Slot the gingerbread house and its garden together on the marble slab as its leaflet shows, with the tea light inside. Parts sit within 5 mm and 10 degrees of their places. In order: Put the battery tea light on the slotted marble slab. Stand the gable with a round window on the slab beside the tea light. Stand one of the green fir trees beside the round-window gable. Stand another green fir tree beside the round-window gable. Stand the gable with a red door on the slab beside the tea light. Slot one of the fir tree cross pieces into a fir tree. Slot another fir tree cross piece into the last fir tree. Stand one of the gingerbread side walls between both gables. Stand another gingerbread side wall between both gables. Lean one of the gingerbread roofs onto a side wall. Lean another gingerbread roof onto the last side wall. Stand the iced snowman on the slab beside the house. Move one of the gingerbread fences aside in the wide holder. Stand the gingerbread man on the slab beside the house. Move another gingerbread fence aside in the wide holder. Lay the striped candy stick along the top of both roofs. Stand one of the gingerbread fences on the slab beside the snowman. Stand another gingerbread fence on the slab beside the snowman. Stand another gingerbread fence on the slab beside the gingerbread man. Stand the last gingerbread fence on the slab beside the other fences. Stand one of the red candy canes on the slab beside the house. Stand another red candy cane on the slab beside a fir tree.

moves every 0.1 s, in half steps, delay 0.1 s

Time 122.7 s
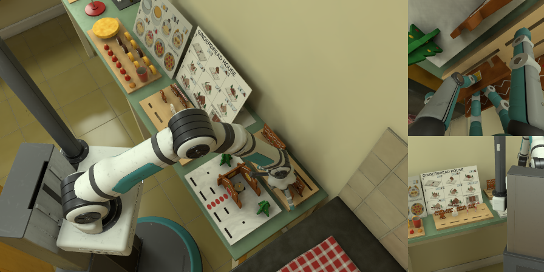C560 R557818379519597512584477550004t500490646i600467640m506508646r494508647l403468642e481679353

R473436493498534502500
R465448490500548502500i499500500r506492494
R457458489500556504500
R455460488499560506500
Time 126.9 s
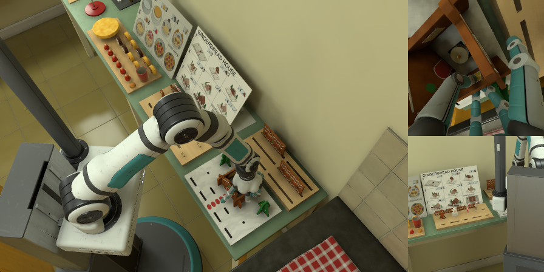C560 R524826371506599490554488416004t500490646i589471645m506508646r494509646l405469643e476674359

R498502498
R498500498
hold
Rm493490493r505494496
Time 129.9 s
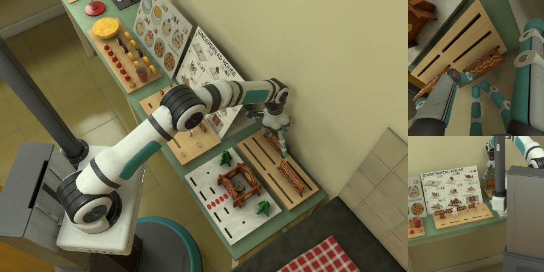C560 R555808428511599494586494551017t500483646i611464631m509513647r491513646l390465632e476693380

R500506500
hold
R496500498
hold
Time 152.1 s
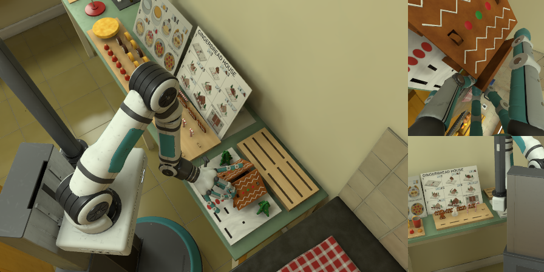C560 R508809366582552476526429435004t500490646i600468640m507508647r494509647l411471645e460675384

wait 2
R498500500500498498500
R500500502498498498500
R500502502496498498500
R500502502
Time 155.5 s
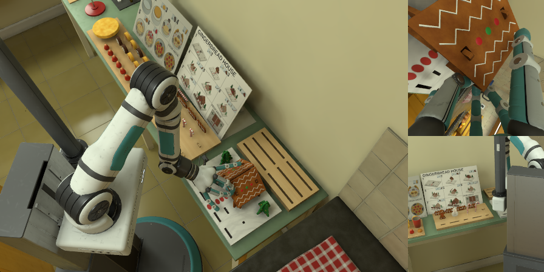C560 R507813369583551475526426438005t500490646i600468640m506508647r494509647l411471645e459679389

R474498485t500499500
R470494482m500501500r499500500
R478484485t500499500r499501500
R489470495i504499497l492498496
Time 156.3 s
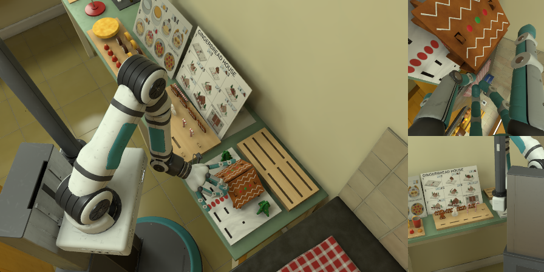C560 R501804368582550473523428435013t500486646i606466635m508511646r491511647l399468639e452671388

Ri507498494l493498494
Ri504499497l496498496
hold
Rl498499498
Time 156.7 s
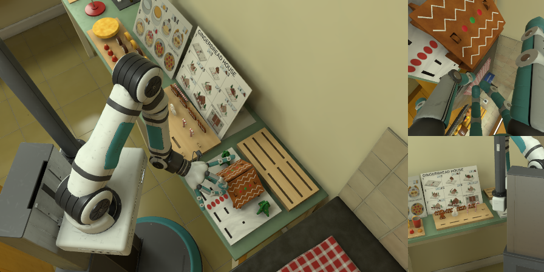C560 R500803368582551472522428434015t500485646i612464630m509513646r491513647l390465632e451669387

hold
R498500498502498502500
R500502498505496507500l496499496
R500504498507496511500
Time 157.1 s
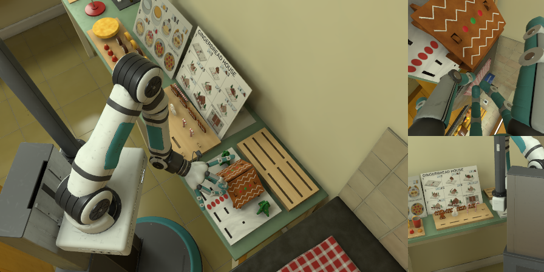C560 R500803368581552473523429433015t500485646i612464629m509513646r491513647l390464632e451669387

R498504498509496511500
R498504500510494513500
R498504500509494511500
R498502500505496509500
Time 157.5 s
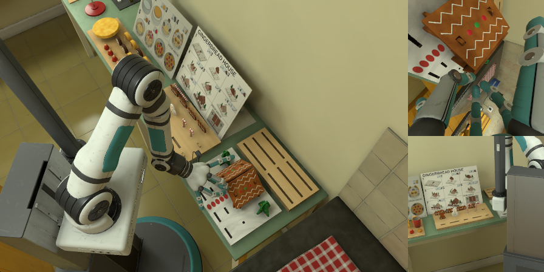C560 R500805368577561480532436430015t500485646i613464629m509513646r491513647l390464632e452666382

R498502500503498504500
R500500500
R502498500
R504498500
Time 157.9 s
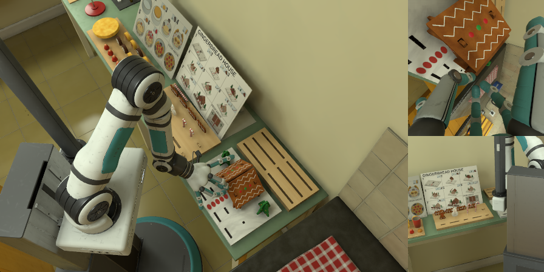C560 R500805369575563482535438429015t500485646i613464629m509513646r491513647l390464632e453664380

R504498500
R504498502
R504498502
R504498500
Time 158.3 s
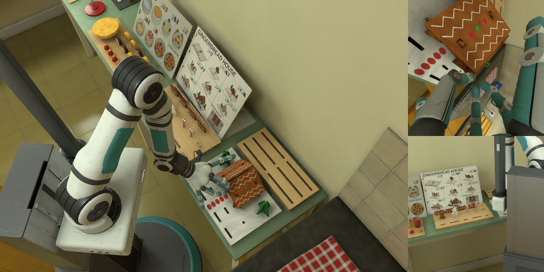C560 R501805370575563482535438429015t500485646i613464629m509513646r491513647l390464632e453664379

hold
hold
Rt500499500
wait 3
R495500493
R491498491
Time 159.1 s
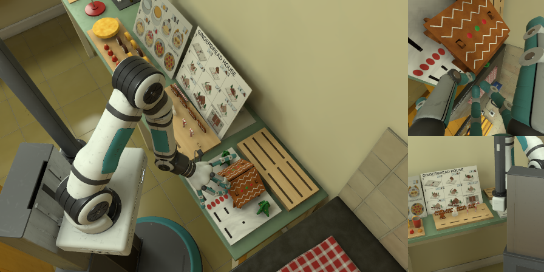C560 R502805370576563482535438429016t500484646i613464629m509513646r491513647l390464632e453664379

R491488493
R494478497502504500500
R493472507506512499500
R490472517510522497500
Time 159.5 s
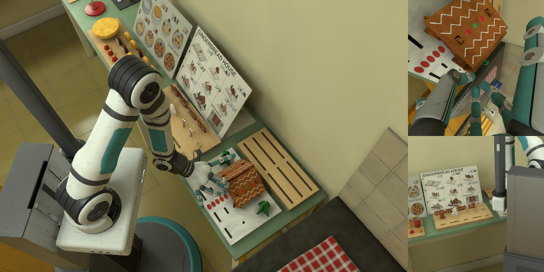C560 R501803369575563481533439428016t500484646i613464629m509513646r491513647l390464632e452662378

R484480530515534496500
R479492540521544495500
R476498545523550493500
R478500548523554491500
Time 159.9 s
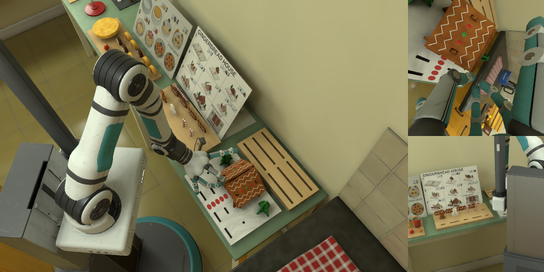C560 R497799376571564470510449415016t500484646i613464629m509513646r491513647l390464632e444659380

R478500546525554491500
R478498546525554491500
R478498544526554489500
R478500546526554489500
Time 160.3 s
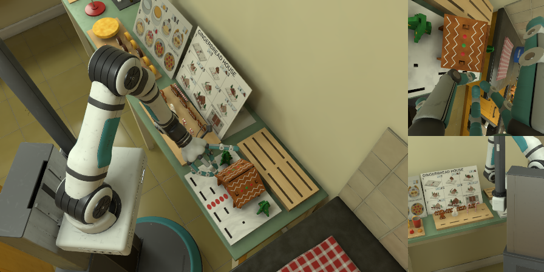C560 R492799386560566455471466411016t500484646i613464629m509513646r491513647l390464632e439661386

R478500546524554489500
R478498546524554489500
R478498544524554489500
R478498544524554489500
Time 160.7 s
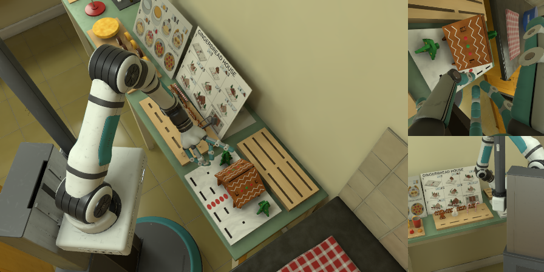C560 R487800396546570446435485425016t500484646i613464629m509513646r491513647l390464632e438663390

R478498544524556489500
R480500544524556489500
R480498544522554489500
R478498544522554489500
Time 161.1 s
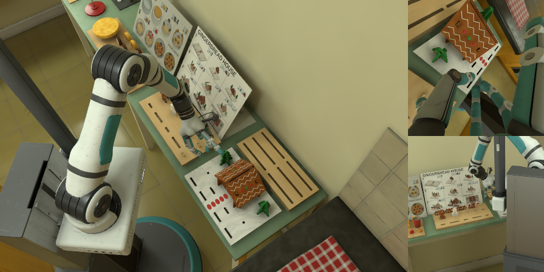C560 R482800406529577443410502457016t500484646i613464629m509513646r491513647l390464632e438666392

R478498544522556489500
R478498544522556489500
R480498544519556490500
R478498544519558490500
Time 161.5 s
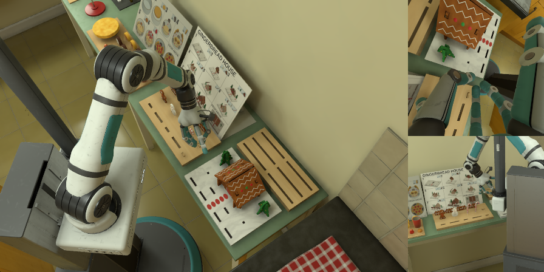C560 R477800417511584447401515503016t500484646i613464629m509513646r491513647l390464632e440668393

R479498542519558492500
R479498542517556492500
R479498542517558494500
R478498544517558494500
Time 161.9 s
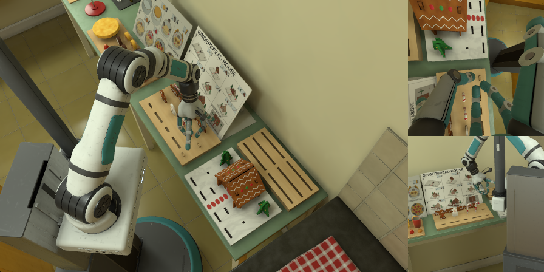C560 R472800426498590455411518541016t500484646i613464629m509513646r491513647l390464632e441668393

R479498542517558494500
R479498542517558496500
R479498542514558498500
R479498542514558500500
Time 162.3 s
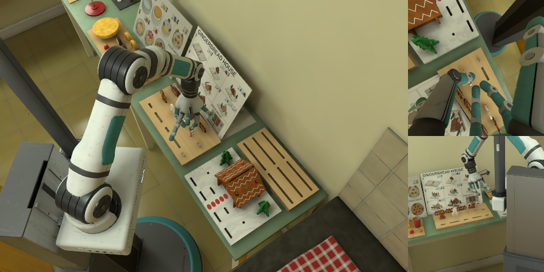C560 R468800436485594470437514577016t500484646i613464629m509513646r491513647l390464632e442668392

R477500541514558500500
R477498541514558502500
R477498541514558504500
R479498542512560503500
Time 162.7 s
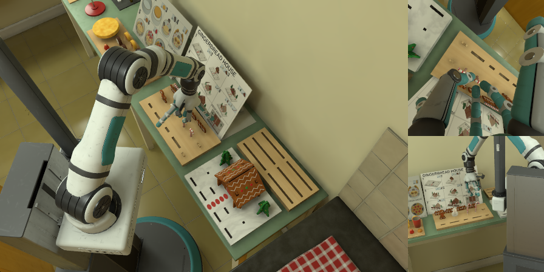C560 R463800446476596488476506597016t500484646i613464629m509513646r491513647l390464632e442667391

R477500541511560505500
R475500541511558507500
R477500539513558510500
R477498541513558512500
